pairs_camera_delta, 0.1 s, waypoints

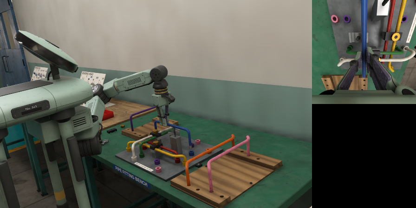R 45 89 1574, 13 96 27, -77 26 -58, 11. Base. Camera 652, -13 -95 -27

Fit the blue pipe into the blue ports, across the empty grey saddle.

position x=+1 y=+8 z=+2 rotation rx=-0.2 ry=-0.1 rz=-0.2 grip=-11 | base forward=+0 left=+0 turn_left=+0.0
